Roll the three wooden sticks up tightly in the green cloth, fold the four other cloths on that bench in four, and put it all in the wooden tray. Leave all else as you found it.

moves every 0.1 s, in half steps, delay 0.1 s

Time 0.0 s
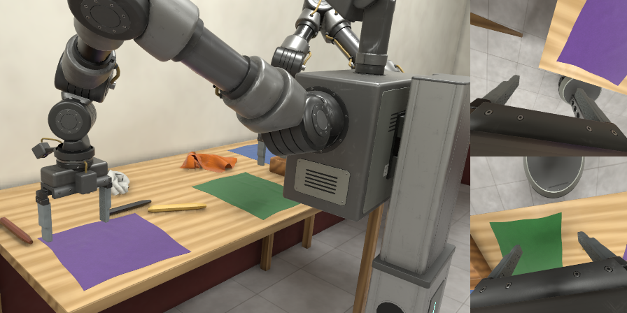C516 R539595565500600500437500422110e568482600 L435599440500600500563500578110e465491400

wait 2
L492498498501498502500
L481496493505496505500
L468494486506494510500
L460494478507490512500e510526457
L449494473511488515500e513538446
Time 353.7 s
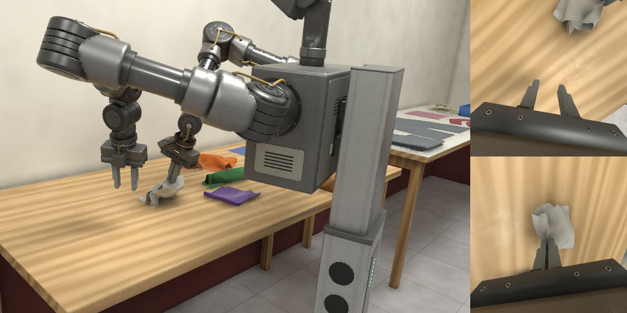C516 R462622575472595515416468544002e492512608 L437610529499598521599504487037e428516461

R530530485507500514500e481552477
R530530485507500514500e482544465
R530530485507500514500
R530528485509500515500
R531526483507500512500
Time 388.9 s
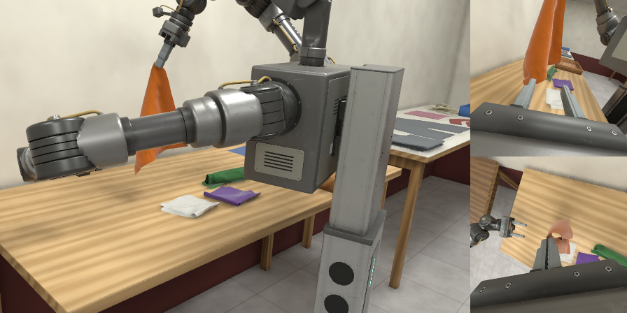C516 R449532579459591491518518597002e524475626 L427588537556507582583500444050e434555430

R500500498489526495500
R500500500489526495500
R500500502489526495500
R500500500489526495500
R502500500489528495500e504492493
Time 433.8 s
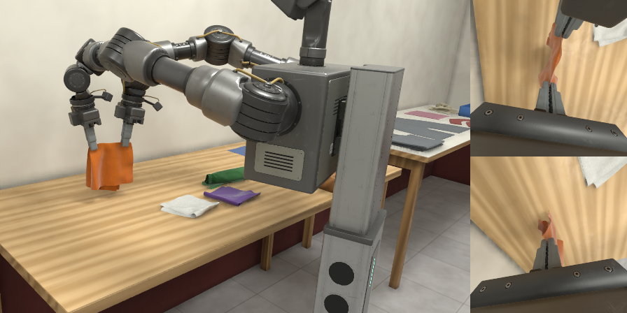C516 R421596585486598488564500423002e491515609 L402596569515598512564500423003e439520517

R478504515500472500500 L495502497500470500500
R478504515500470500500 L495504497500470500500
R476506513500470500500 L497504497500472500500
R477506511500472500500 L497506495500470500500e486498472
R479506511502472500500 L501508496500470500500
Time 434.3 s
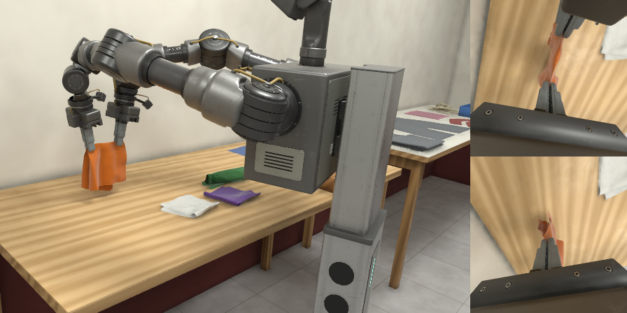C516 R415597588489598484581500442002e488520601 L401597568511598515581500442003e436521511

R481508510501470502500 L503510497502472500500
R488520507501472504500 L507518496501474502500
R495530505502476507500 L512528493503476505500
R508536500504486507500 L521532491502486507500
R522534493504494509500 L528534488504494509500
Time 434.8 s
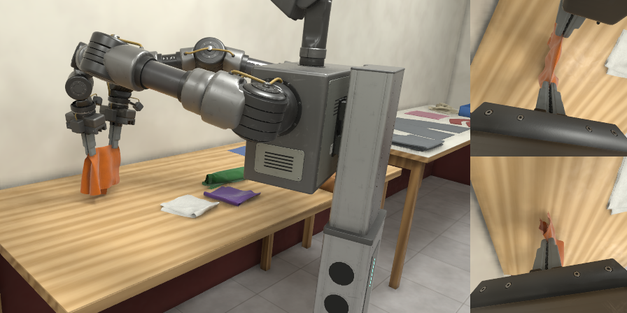C516 R412601590490598484592502461002e486524598 L402601567505598518592502461003e432523503

R532530487503498511500 L531530489505498512500
R536524486503500511500 L536526486505500512500
R537522484505500512500 L536522486505500512500
R536520486505500514500 L537522484505500512500
R537522484503500513500 L537524484505500512500
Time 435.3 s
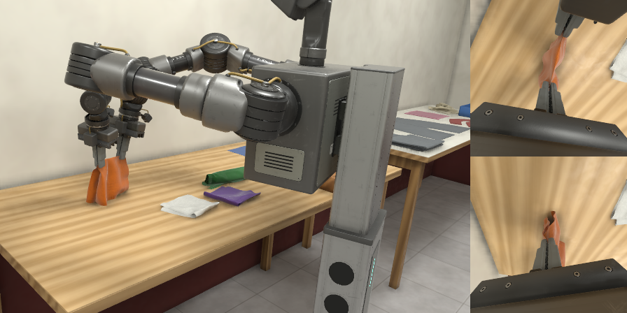C516 R419609588482598487592512464002e490520612 L410608564495597522592513464003e427528491

R538524487503500511500 L536526486503500511500
R536526486504500509500 L536526486504500509500
R534526486504500509500 L536528486504500509500e496514485
R534528486504500509500 L534530486504500509500e497514489
R534530486504500509500 L532530487504502509500e498516493
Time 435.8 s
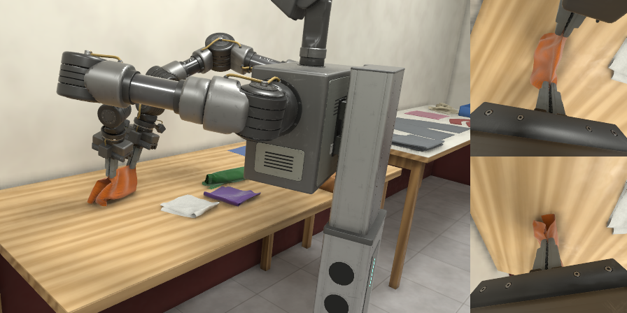C516 R428615584472596491591523464002e494520621 L419615561486596526591523465003e425532484

R534532488504500509500 L532530487504502509500e498520493
R534530488504498509500 L532528487503500511500e499518498
R532530487503500511500 L534530486503500511500
R532530487503500511500 L534530488504500509500
R532530487504500509500 L534530488504500509500
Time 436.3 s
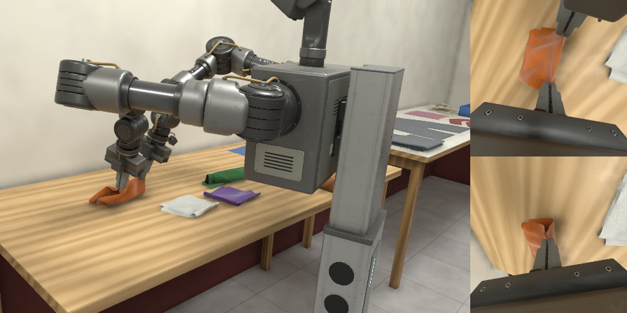C516 R437623580463593494588533465002e495524625 L428623557477593529588533465003e425537483

R532530487504500509500 L532530487504500509500
R532530487504500509500 L532530487503500511500
R534530488504500509500 L532530487503500511500
R534528488504500509500 L532528487504500509500
R530524489504500509500 L530524489504500509500
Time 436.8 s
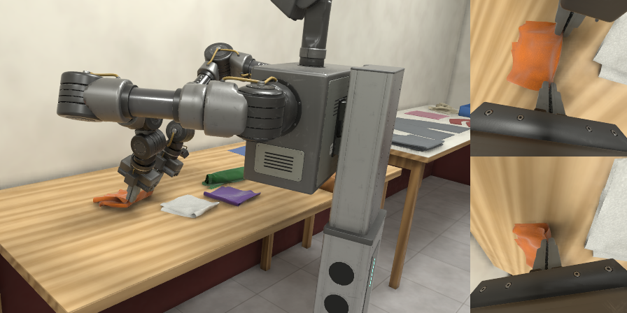C516 R445631577455589497585541467002e493530625 L436631554469589532585542467003e425544486

R525518490504500507500 L525518490504500507500
R521514491502500507500 L520512493502500507500
R514508495 L514508493
R509504496 L509506496
R504502499
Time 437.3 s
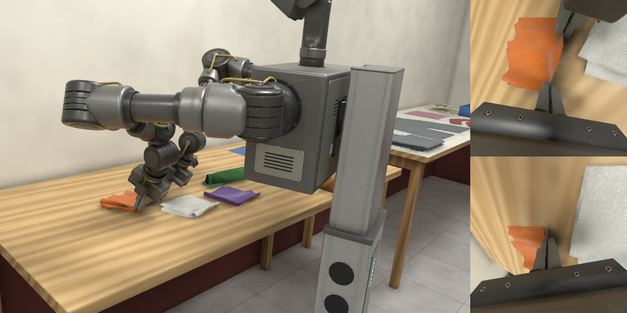C516 R451635575450587499582547467002e493533623 L441634552464587534582547468003e426548489

hold
R500500500502500500500
hold
hold
hold
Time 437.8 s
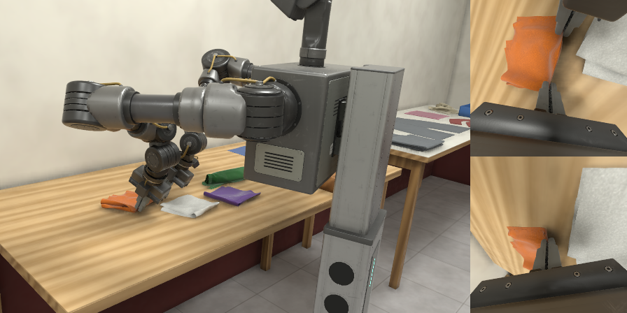C516 R451635575450587500582547468002e492533623 L442635552464587534582547468003e426548489

R498496500498500500500 L498496501
R496490501499500498500 L495490503500500498500
R488482505498500493500 L490482506497500495500
R482474508496500491500 L484474506496500491500
R477468509495500488500 L480468507495500488500e496462485
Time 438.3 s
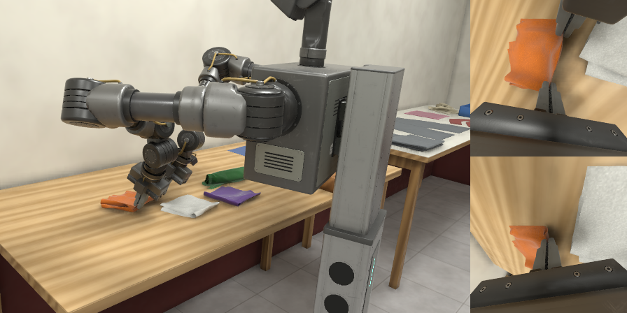C516 R449633576453588498584544467002e493532624 L440632553466588533583544467003e426546488

R477462509495500488500 L475462508495500486500
R475460508495500486500 L475460510495500486500
R475460510495500486500 L475460510495500486500
R475460510495500486500 L475460510495500486500
R474460512495500486500 L475460510495500486500
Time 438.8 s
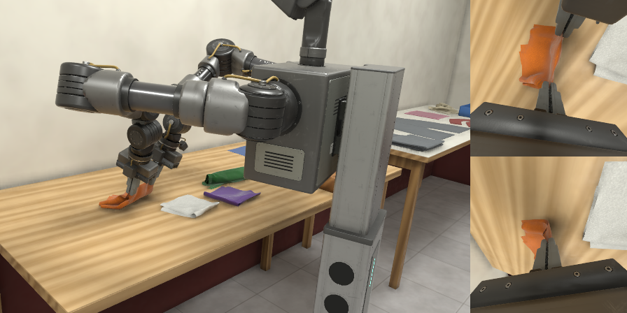C516 R443623578463593494588533465002e495525626 L434623555477593529588533465003e425537484

R477460511493500486500e505474497 L475460510495500486500
R477460509493500486500e502472490 L477460509495500486500
R475460508495500486500 L475460508495500486500
R475460510495500486500 L475458510495500486500
R475460508495500486500 L475460510493500486500
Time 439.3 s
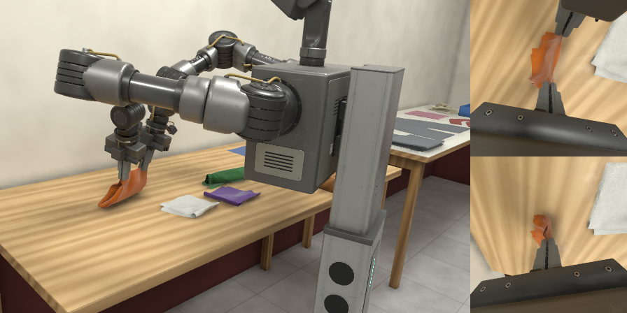C516 R436612581476596489591519464002e496517624 L427612557490596525591519464003e425529482

R477458509495500486500 L477458511495500486500
R480456507495500488500 L482456508495498488500
R484454506496500491500 L485454504496500491500
R489452503496500491500 L488452505496500493500e509464513
R491450504498500493500 L491450504498500493500e510462511
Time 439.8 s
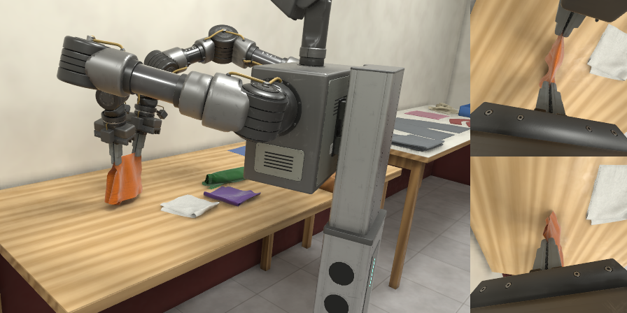C516 R432602582485598486593509464002e495514621 L423602559499598521593509463003e427524485

R493450504498500493500 L493450504498500493500e512456509
R493452504498500493500 L493452502498500493500e514452510
R493454502498500493500 L493454502498500493500e514458510
R493458502497500495500 L493456502498500493500e512470511
R493464502499500496500 L495464503e512474511
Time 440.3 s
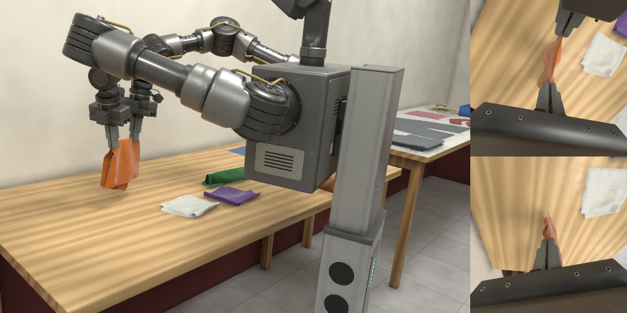C516 R430589583491598483593502463002e496506615 L420589560505598519593502463003e430512487

R495472503499500496500 L495472503499500498500e510476509
R498480501 L498482501e511476507
R498488501 L498488500499500498500e509478504
R500496500 Le503492503
hold
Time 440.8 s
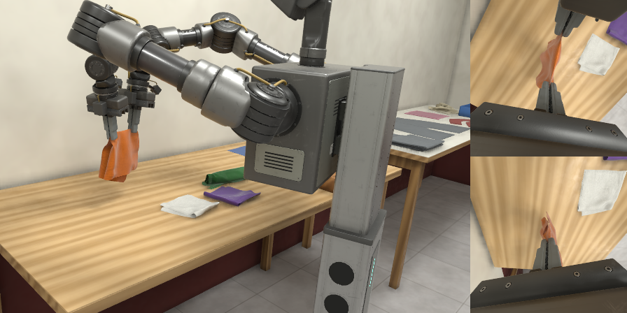C516 R429584584493598482593500463002e496504612 L420584560507598518593500463003e432507489

hold
hold
hold
hold
hold
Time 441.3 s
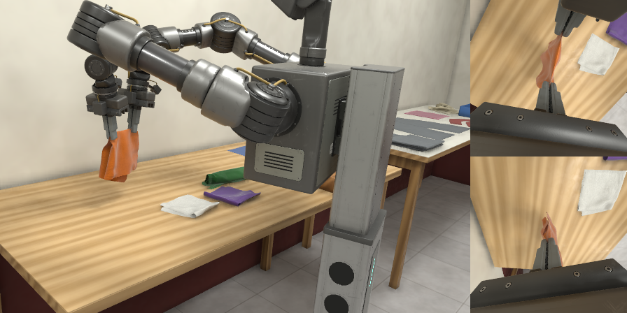C516 R429584584493598482593500463002e496504612 L420584560507598518593500463003e432507489

hold
hold
hold
hold
R500502500498500500500
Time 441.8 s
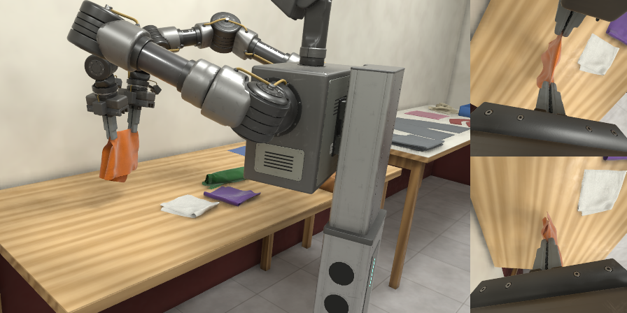C516 R429584584493598482593500463002e496504612 L420584560507598518593500463003e432507489

R500504500496500501500
R500508500491500504500
R500510500486500505500
R500514498484500506500
R500516498482500508500
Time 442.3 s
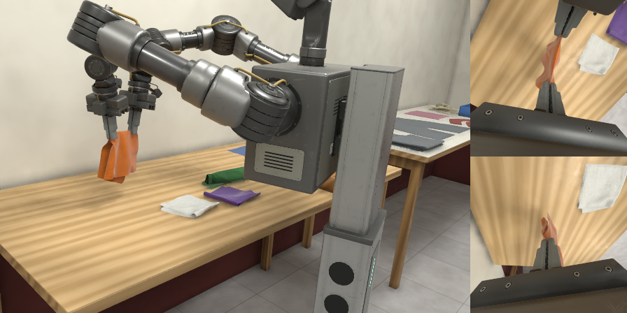C516 R429587583490596474593500463002e497507619 L420584560507598518593500463003e432507489

R500518498480500507500
R499518498480500507500
R499518498479500509500
R499518496479500509500
R499516496480500507500 L500498500
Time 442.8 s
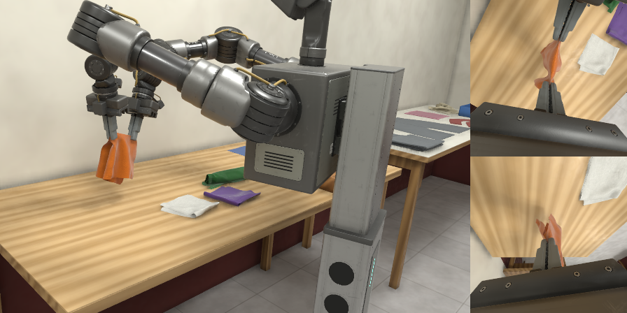C516 R428591583483589458593500463002e500516632 L420584560507598518593500463003e432507489

R499516494480500507500
R498516493482500508500
R498516493482500506500
R499512496486500505500
R499510498488500505500
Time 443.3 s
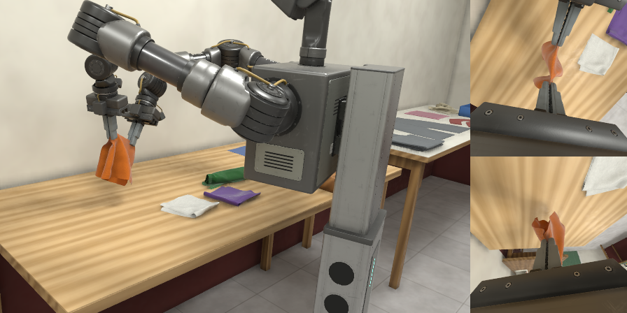C516 R428595581478580445593500463002e503525640 L420584560507598518593500463003e432507489

R499506496
R500504498496500501523
hold
hold
hold
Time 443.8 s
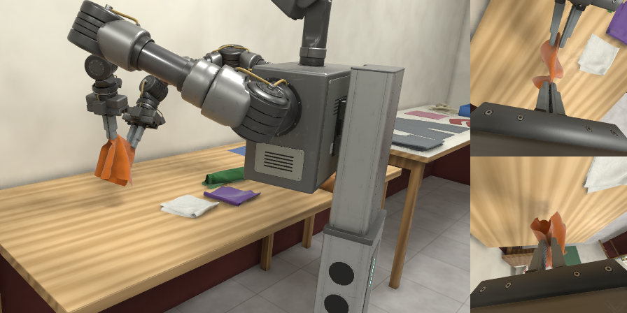C516 R428596581477578442593500463019e504528642 L420584560507598518593500463003e432507489

hold
hold
R500498498500500500521
hold
hold
